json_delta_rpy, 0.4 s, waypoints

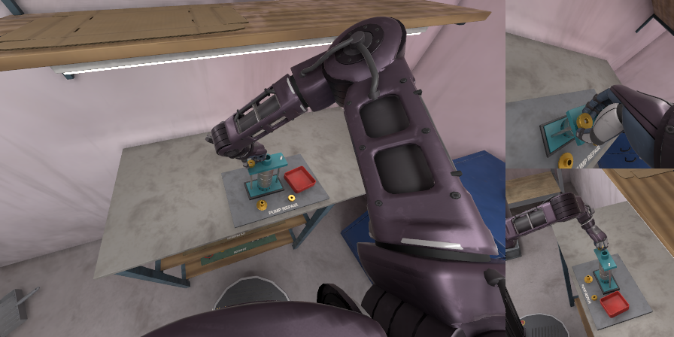R 492 -51 1090, 0 0 -100, 70 -72 0, 23, tips 13 19 105, 20 55 106, 5 54 106, -8 34 55, -18 33 50. Base. Head -7 52. Camera 127 -11 1522, 62 -7 -78, -12 -99 0

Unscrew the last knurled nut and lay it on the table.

{"arm": {"position": {"x": -0.7, "y": 0.7, "z": -0.8}, "rotation": {"roll": 0.0, "pitch": 0.1, "yaw": 30.9}, "grip": 0.07, "thumb": {"thumb_x": 1.0, "thumb_y": 15.8, "thumb_z": -3.2}, "index": {"index_x": -1.0, "index_y": -7.4, "index_z": -2.4}, "middle": {"middle_x": 0.0, "middle_y": -4.3, "middle_z": -2.1}, "ring": {"ring_x": 0.0, "ring_y": 0.0, "ring_z": -3.0}, "little": {"little_x": 0.9, "little_y": 0.0, "little_z": -2.6}}, "base": {"forward": 0.0, "left": -0.2, "turn_left": 0.0}, "head": {"pan": 0.4, "tilt": 0.1}}
